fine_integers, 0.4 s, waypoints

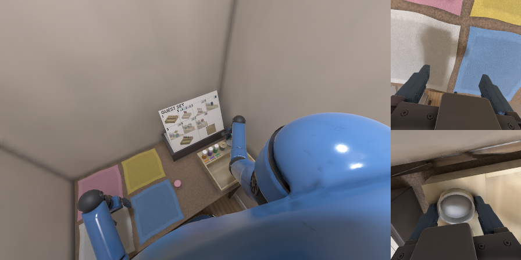R 456 -543 83, 0 0 -100, -100 -1 0, 70. L 377 237 147, 0 0 -100, 1 -100 0, 94. Base. Camera 96 -37 911, 55 -31 -77, -49 -87 0
45628,-54309,8253,22307,-22100,11,6989,37716,23676,14699,-31395,-120,-10,9400,0,0,0

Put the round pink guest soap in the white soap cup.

45616,-54309,8700,22306,-22101,14,8150,37726,23674,14712,-31394,-120,-3,9400,0,3,0
